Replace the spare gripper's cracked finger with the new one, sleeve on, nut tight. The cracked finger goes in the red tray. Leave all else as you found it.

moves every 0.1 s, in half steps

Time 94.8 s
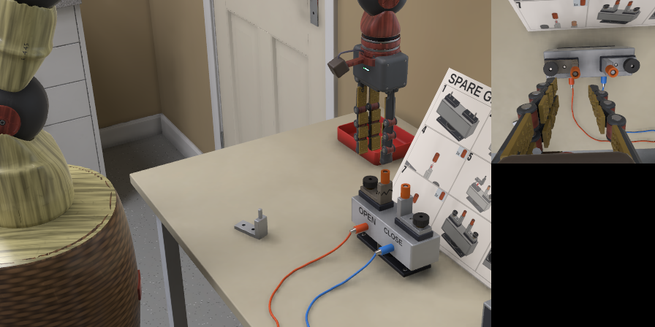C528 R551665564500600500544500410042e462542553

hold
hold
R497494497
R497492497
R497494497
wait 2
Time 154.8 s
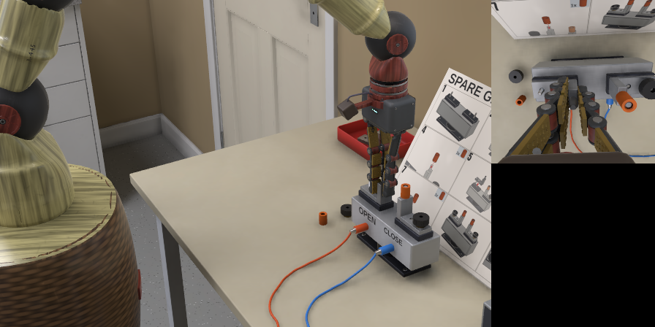C528 R555685565500600500544500410011e472552554

hold
R499500498500500500531
hold
Re515498500
hold
R497496497
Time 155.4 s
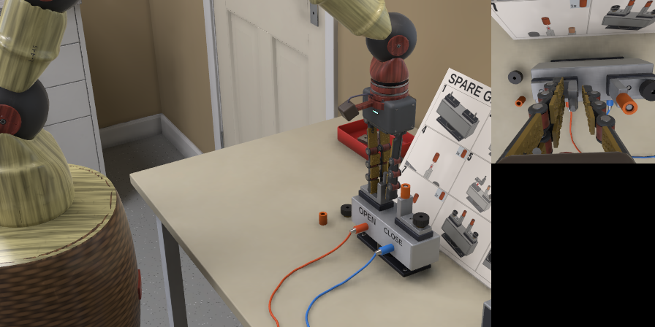C528 R555686565500600500544500410024e472552554

hold
hold
hold
R499484498
R499462498
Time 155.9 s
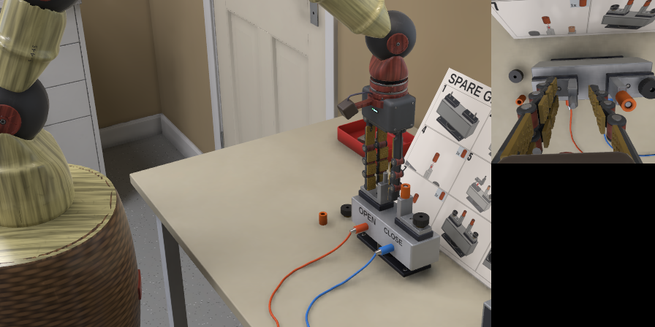C528 R555684565500600500544500410042e472552554

R497436499502494499500
R496418501502484499500
R487422519500468500500
R474446550500452500500
R461476577501442502500
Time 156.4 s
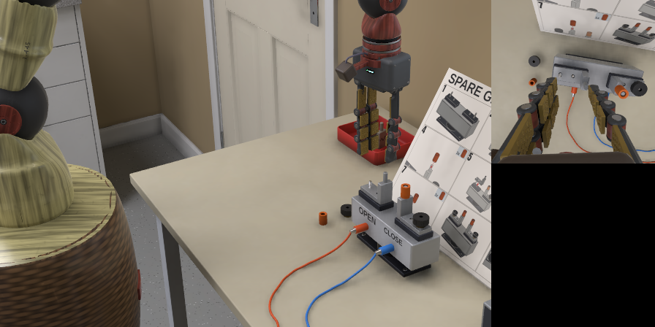C528 R552668572501600500566500425042e464544555

R455500590499440503500
R456520587500438500500
R459546576502434499500
R468570552503434501500
R482588529501436502500
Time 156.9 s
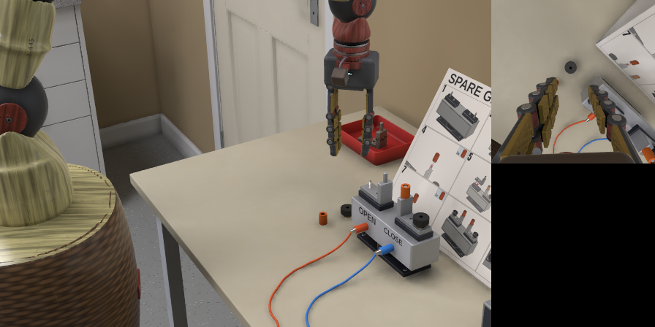C528 R543677590500600499595500468042e462545565

R493598511502440499500
R496602501502444499500
R497592497502452499500
R497574497502460499500
R497548497501474497500
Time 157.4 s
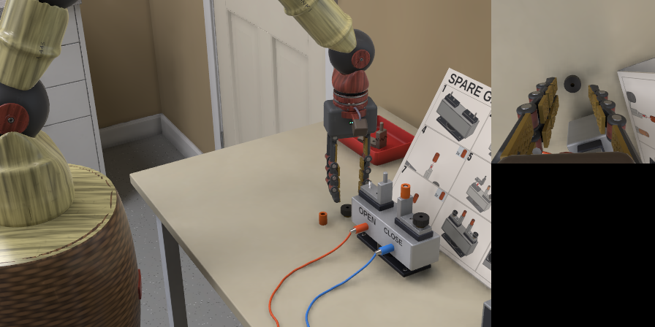C528 R542703592499600500599501517042e472557569

R497520497501488497500
hold
hold
hold
R497512499
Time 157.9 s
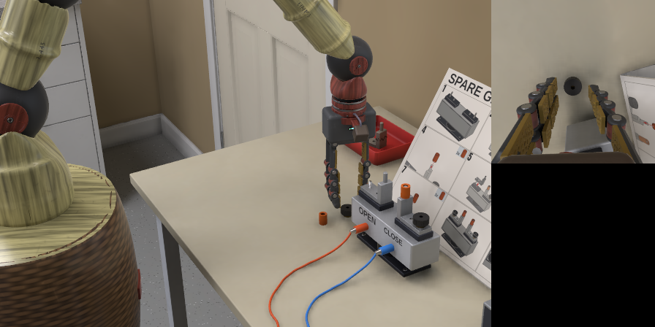C528 R542704592500600500598500520042e473558569

R497524499
R497530497
R499522498
R497512497
hold
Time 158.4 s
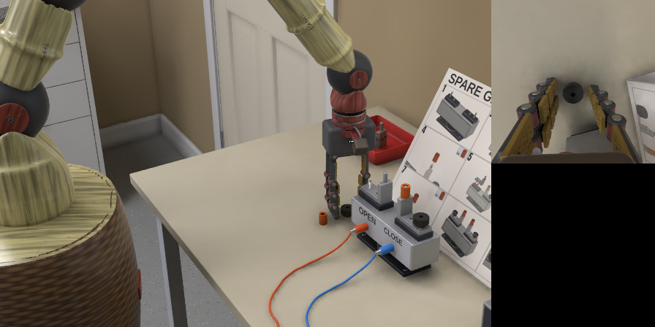C528 R542711592500600500598500520042e476562570

hold
R499496498500500500473
hold
hold
R497496499
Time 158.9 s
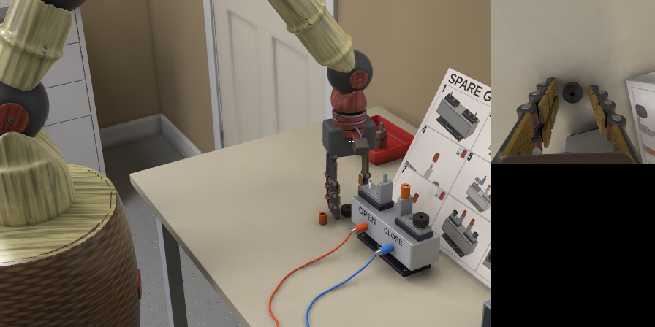C528 R542711592500600500598500520042e476562570

hold
hold
hold
hold
hold
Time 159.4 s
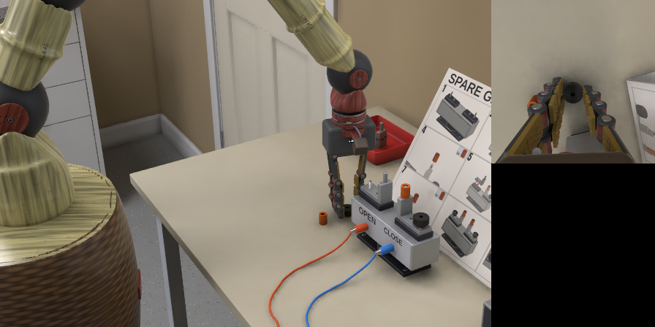C528 R542711592500600500598500520025e476562570

hold
R497494499
R497476499
R499450498500496500500
R499422498500484500500
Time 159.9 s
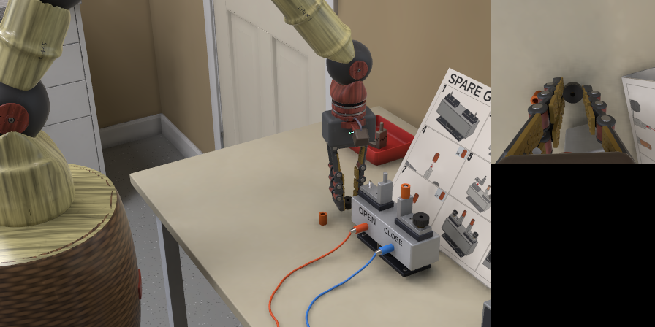C528 R542704592500600500598500522025e474559569

R497406497500470500500
R497396497500464500500
R501396496501462502500
R509400482501458502500
R516410464501456502500
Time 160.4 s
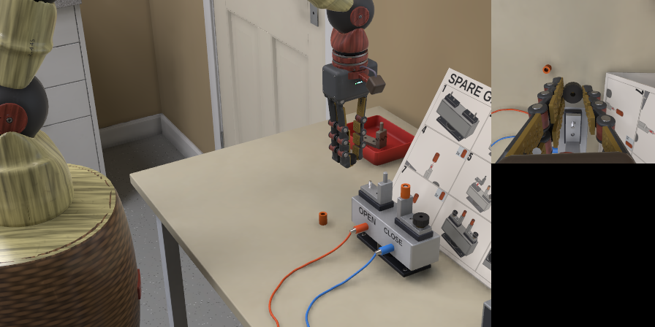C528 R543679590500600500584500554025e463547565

R529438439501456502500
R535472424500456500500
R532510434500456500500
R519528454500458500500
R508534479497470499500
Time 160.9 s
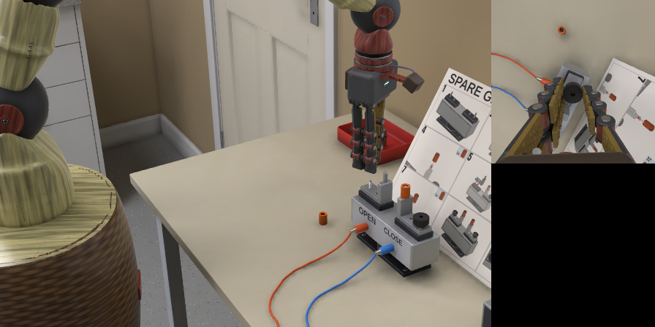C528 R550678575499600501558500581025e466547558

R501528491497484499500
R497514499499494498500
hold
hold
hold
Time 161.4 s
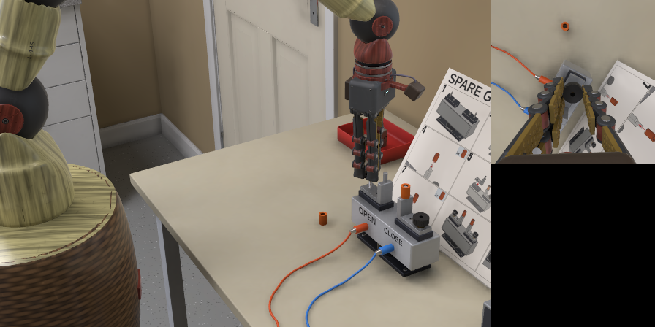C528 R550681575500600500555500584025e467548558

R499500498500492500500
R499504498500484500500
R497506499500474500500
R497506499500466500500
R497504499500462500500
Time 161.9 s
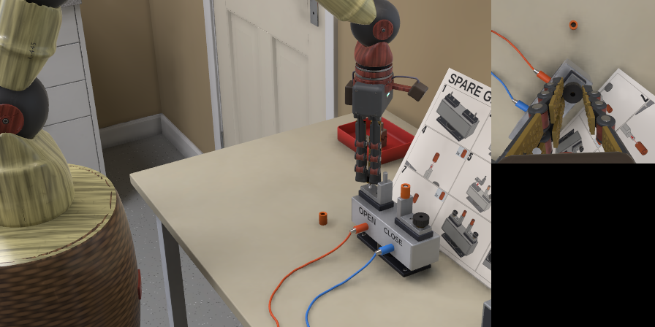C528 R550683575500600500536500593025e468549559

R497502497502462499500
R497500497502462499500
R497500497500464500500
R497498499500476500500
hold
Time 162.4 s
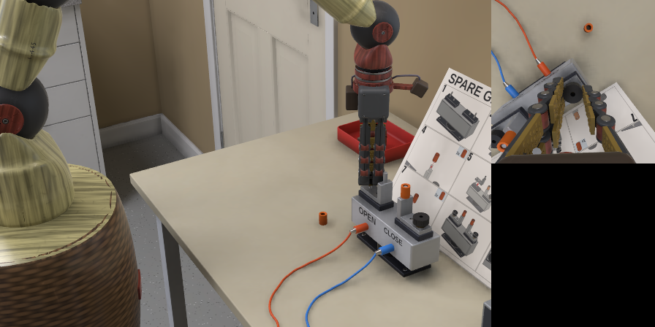C528 R550683576500600500509500600025e468550559

hold
hold
R499500496500508500500
R499504498500518500500
R497506499500528500500
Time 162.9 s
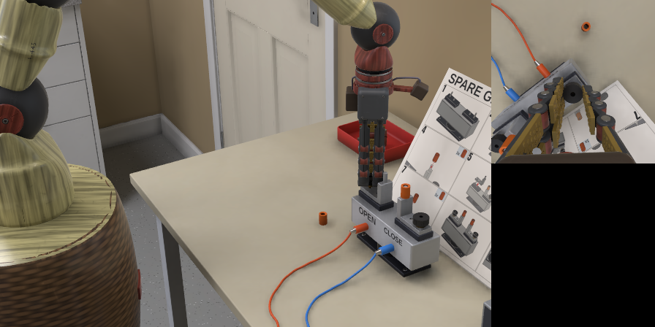C528 R550684575500600500517500598025e469550559

R497504499500538500500
R497502497500568500500
R497502497500596500500
R497502497500612500500
R497502497498614501500
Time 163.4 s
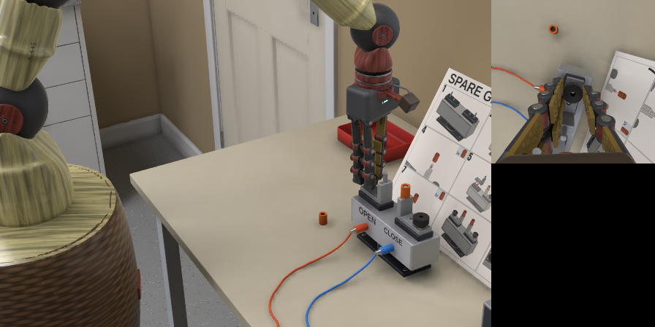C528 R550685575500600500579500561025e469550559

R497502497498616501500
R497502497498616501500
R497502497500616500500
R497502497500614500500
R497502497498614501500
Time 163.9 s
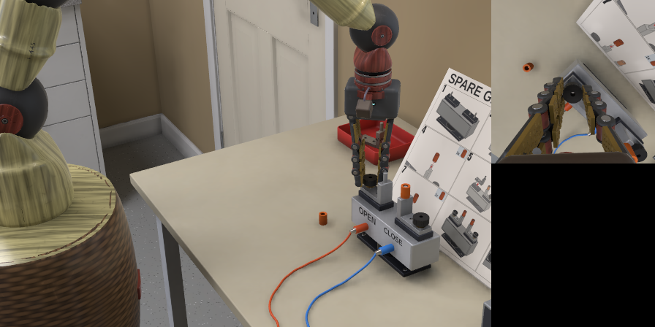C528 R550685575500600500593500464025e469550559

R497500497498616501500
R497500499500616500500
R497500497500616500500
R497500499500614500500
R497500499500614500500
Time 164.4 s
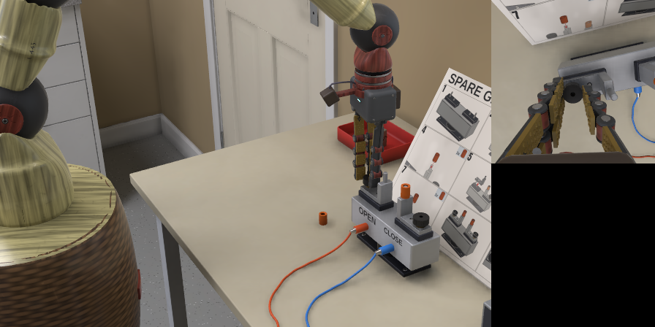C528 R550685575500600500527500404024e469550559

R497500499500616500500
R499500496500616500500
R499500496500616500500
R499498498498616501500
R499498498498614501500
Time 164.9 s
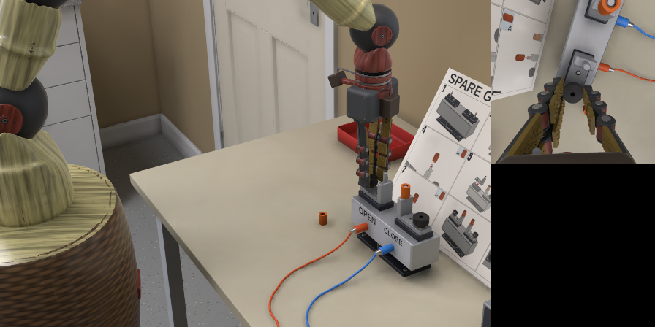C528 R550685575500600500424500435025e469550559

R499498498498614501500
R499496496500614500500
R499496496498616501500
R499494496498616501500
R499494496498614501500
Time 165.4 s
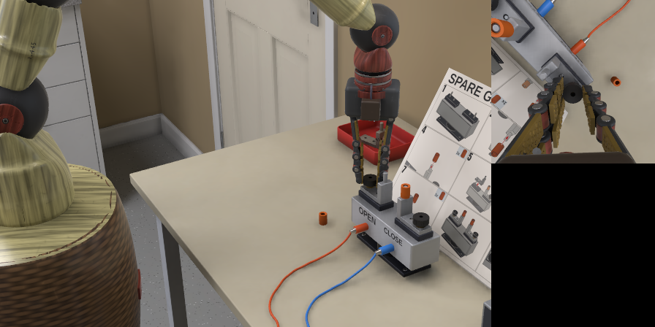C528 R550685575500600500402500521025e469550559

R499492496500614500500
R499492496500606500500
R499492496500570500500
hold
hold
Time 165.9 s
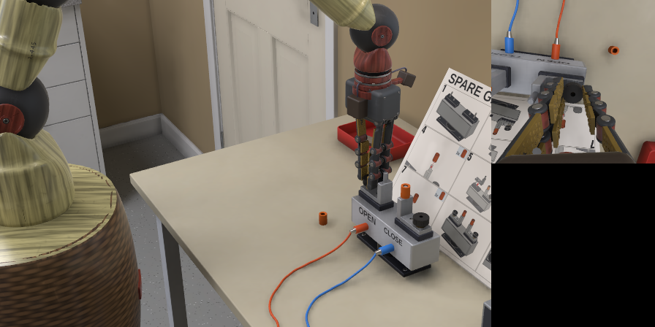C528 R550685575500600500440500580025e469550558

hold
R499494496500498500510
R499494496500498500509
R499496496500494500500
R499498496500484500500
R499498496500448500500
R497498497500408500500
R497496499500388500500
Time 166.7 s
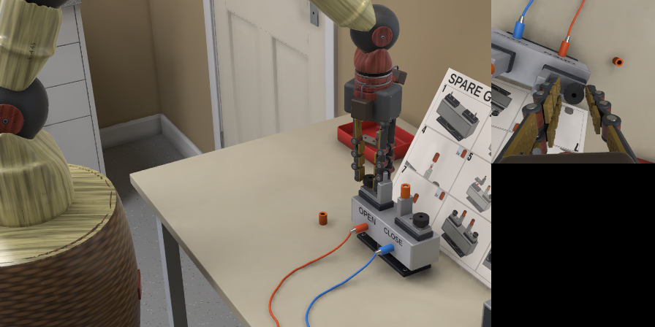C528 R550685575500600500416500555034e469550558

R498496501500384500500
R500496500500386500500
R497496499500386500500
R497496497502386499500
R497496497502384499500
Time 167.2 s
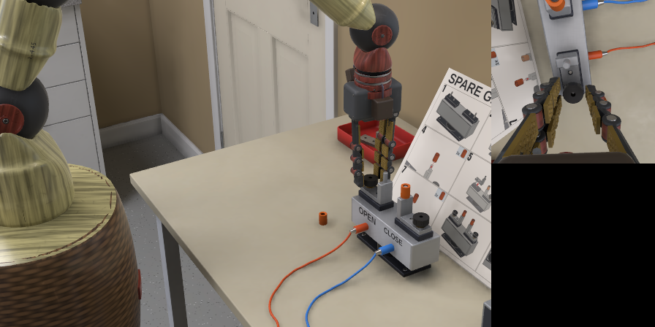C528 R550685575500600500406500466034e469550559

R499498496500384500500
R499498498500386500500
R497498499501386502500
R497496499500386500500
R497496497502384499500
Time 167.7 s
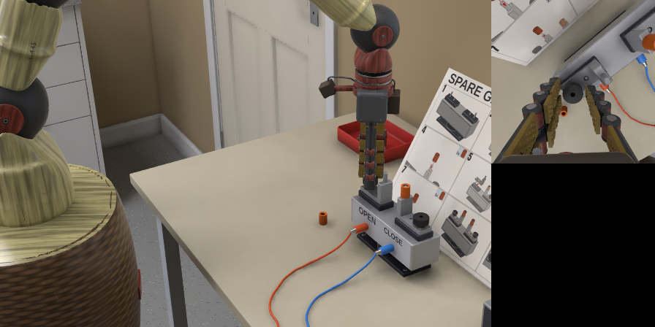C528 R550685575500600500481500402034e469550559

R497496497502384499500
R499496496500386500500
R499496498500386500500
R498496501500386500500
R497498499502386499500
